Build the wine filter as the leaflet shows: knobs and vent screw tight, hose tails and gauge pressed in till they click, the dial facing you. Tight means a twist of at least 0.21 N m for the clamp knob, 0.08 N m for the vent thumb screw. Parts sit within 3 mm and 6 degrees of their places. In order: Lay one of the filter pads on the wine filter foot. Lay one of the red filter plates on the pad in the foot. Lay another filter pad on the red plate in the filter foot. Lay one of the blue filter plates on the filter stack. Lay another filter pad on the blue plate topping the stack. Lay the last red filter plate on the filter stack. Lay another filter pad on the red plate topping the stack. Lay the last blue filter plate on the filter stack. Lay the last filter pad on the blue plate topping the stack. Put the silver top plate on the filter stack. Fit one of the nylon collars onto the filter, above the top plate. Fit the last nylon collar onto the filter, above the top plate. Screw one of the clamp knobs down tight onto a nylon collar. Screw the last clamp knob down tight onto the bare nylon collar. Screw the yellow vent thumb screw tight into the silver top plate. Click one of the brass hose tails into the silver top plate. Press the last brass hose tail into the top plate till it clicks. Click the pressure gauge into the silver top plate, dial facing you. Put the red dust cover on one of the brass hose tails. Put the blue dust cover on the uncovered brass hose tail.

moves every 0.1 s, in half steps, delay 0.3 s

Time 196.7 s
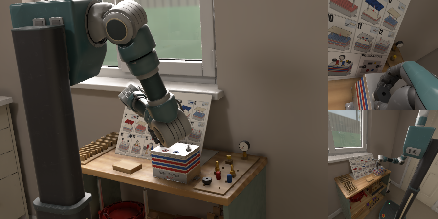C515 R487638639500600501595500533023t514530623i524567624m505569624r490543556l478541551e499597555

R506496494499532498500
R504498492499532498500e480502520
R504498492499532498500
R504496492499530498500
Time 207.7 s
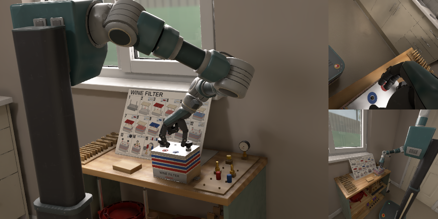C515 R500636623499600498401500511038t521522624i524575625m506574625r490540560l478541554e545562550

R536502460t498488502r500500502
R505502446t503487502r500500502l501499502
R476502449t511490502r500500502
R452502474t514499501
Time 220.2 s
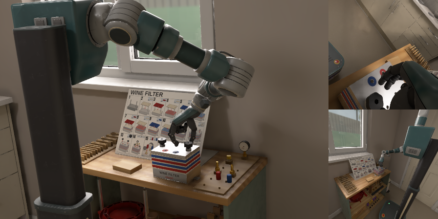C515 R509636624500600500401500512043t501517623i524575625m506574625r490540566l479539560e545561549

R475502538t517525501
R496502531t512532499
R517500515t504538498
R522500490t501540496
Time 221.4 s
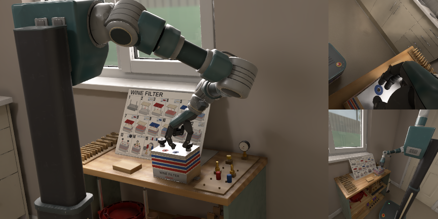C515 R504636619500600499401500512021t520539619i524575625m506574625r490540566l479539560e546561547

R539498512
R541498483t499489501
R537502461t502487502
R534506461t506483503
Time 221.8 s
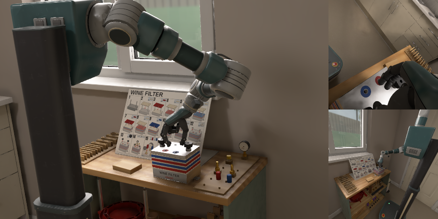C515 R502637627499600499401499512032t516528623i524575625m506574625r490540566l479539560e543564554

R536508471t511477504
R530510476t513473505
Rt515470505
R502504492t509492501
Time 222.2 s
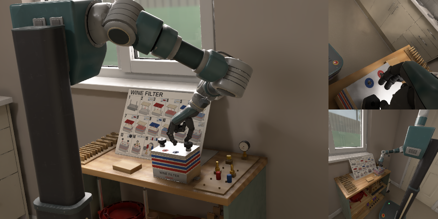C515 R508636626499600501401499511025t504535620i524575625m506574625r490540566l479539560e545562551

Rt500506500
Rt497510499
Rt497509499
Rt498503499i500496500m501497500
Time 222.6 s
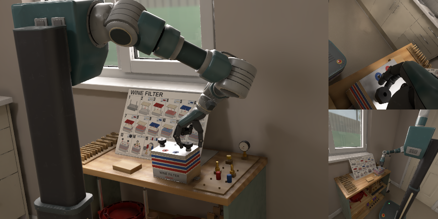C515 R513637622499600499401499512052t518508625i524575625m506574625r490540566l479539560e546561548

R495500503500498500500t499506500i500491500m501492500e502496511
R490502507t500511500i500488500m500489500e499500517
R490500507t500511500i500494500m500496500
R494498502499504498500t500499500i500495500m500495500
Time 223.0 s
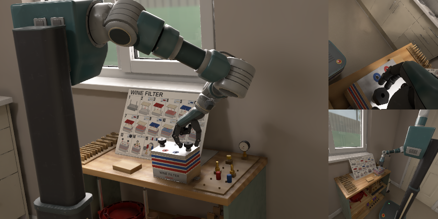C515 R512637623500600499401500512041t515518624i524574625m506574625r490540566l479539560e545561549

R496498501500508500500t501511497i499495498m500497498r500500499l500500499
R494500499500510500500t502529491i498486495m499488495r500500497l500500497
Rt505545481i497480492m499483491
Rt506545479i496479491m499483491r500500497l501500497
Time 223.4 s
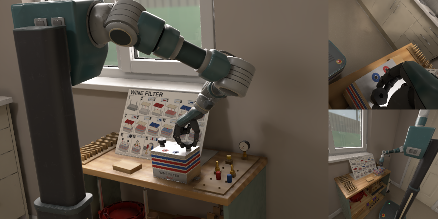C515 R512638624500600498401500512029t515522625i524565626m506565625r490540566l479539560e545561551

Rt507546478i496477491m499481491r500500497l501501497
Ri496476490
R493498500500506500500r500500497l500500498
R493498500500522500500t508542481i494479491m499484492l500500498
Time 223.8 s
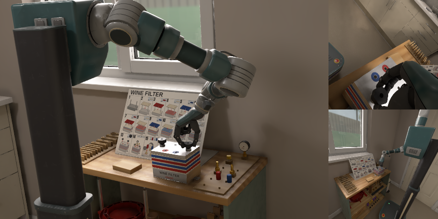C515 R512638624500600498401500516023t513524624i524564625m506561623r490540563l479539557e546561550

R493498497501538502500t508537485i494481493m499487494r500501497l500500498
R493498497501546502500t508533488i495484494m500489496l500501498
R493498500501548502500t511529490i496485495m500490496l500501498
R494498502500550500500t513526492i496488496m500491496r500501499
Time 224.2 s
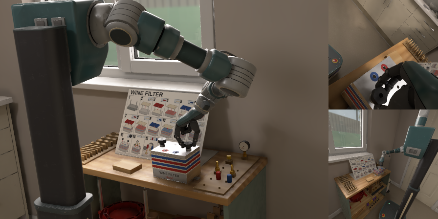C515 R512638624500600498403501523022t512525624i527563625m506560623r490540559l479540554e546561548

R494498502502548499500t515523494i496489497m500492497l500501499
R494498502503536501500t515522494i497491497m500492497r499501499
R494498502501524502500t515524494i497490497r499501499
R496498501500518500500t514524494i497491497r500501499
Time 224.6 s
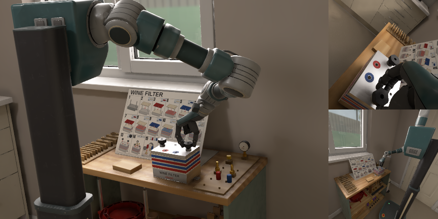C515 R512638624499600498416500554023t508524624i525562625m506562624r490541557l478541552e547559541

R494498499500518500500t514526492i498489496r500501499
R493498497500518500500t513529491i498488496m499491496
R492498498500518500500t514531490i498486495m499490496
R491498497500518500500t514536487i497483494m499488495
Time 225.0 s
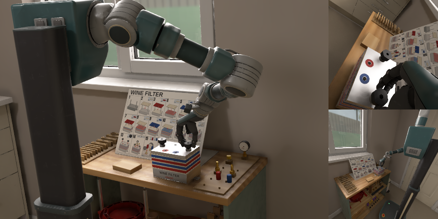C515 R512638624499600499428500570024t511523624i524562625m507561624r490542556l478542551e548558537

R497498499500500500500t515536486i496483493
Rt516536486
Ri496482493
R494498499
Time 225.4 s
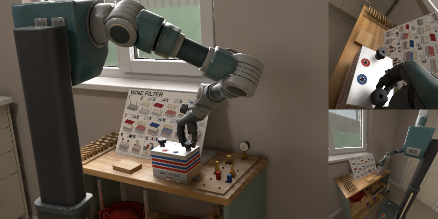C515 R512638624499600499437500578022t510524624i525562625m506560624r490543556l478542551e548557535

hold
Rt516534486m500490495
R494498499500508500500t516528490i497485494m500493497
R494498499500520500500t515525492i497486495m500495497
R494498499500528500500t514523493i497487495m500496498
